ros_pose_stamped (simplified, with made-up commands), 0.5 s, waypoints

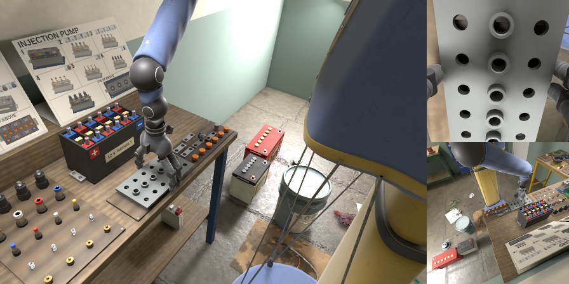R 583 94 855, -1 0 -100, -99 13 1, 129, tips 0 -77 178, 15 75 179, -15 75 179. Base. Camera 167 704 1565, 28 -74 -61, -91 -41 9
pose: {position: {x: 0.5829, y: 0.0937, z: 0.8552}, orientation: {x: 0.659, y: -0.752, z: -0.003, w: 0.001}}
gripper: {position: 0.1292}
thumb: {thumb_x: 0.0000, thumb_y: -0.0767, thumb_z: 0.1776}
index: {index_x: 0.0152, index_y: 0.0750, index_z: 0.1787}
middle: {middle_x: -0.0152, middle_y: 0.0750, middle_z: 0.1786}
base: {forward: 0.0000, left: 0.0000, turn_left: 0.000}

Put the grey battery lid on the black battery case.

pose: {position: {x: 0.5876, y: 0.0937, z: 0.8887}, orientation: {x: 0.659, y: -0.752, z: 0.000, w: 0.000}}
gripper: {position: 0.1142}
thumb: {thumb_x: 0.0000, thumb_y: -0.0600, thumb_z: 0.1795}
index: {index_x: 0.0152, index_y: 0.0611, index_z: 0.1806}
middle: {middle_x: -0.0152, middle_y: 0.0610, middle_z: 0.1805}
base: {forward: 0.0000, left: -0.0001, turn_left: -0.001}
